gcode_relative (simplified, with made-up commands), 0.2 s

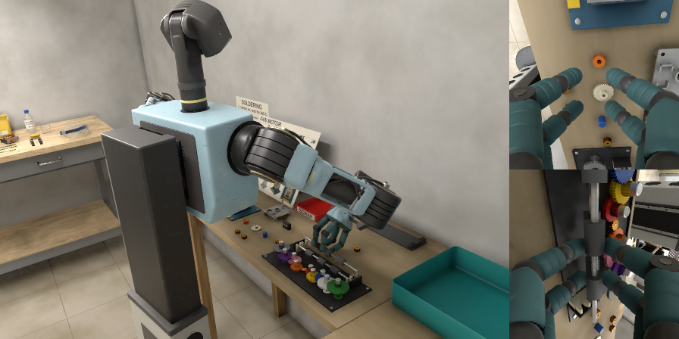R 345 -127 48, -70 15 -70, -69 12 72, 11, tips 19 -13 130, 19 14 130, -19 14 130, -19 -14 130. L 342 225 91, 0 0 -100, 97 -25 0, 21, tips 19 18 131, 19 -19 131, -19 -19 131, -19 19 131. Base. Camera -488 -835 727, 60 71 -36, 74 -67 -8

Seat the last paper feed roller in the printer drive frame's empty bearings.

T1 G91 G1 X0.1 Y-0.8 Z-3.6 A0.1 B0.2 C0.6 S0.0
T2 G91 G1 X0.0 Y0.0 Z0.0 A0.0 B0.0 C0.0 S21.1
